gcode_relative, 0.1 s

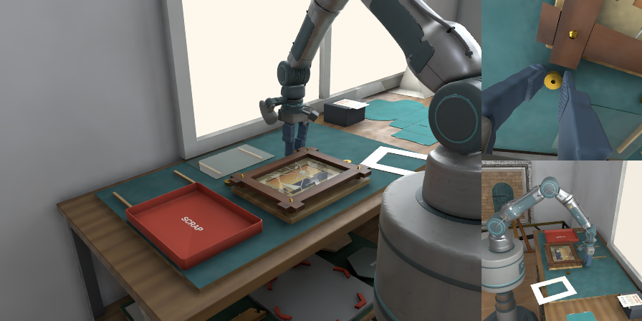R 619 14 35, -2 6 -100, -22 97 6, 24. Base. Camera -416 672 557, 83 -39 -40, -45 -89 -6

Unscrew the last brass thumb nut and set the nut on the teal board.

G91 G1 X-0.3 Y-0.1 Z-3.9 A0.0 B0.0 C0.0 S14.6
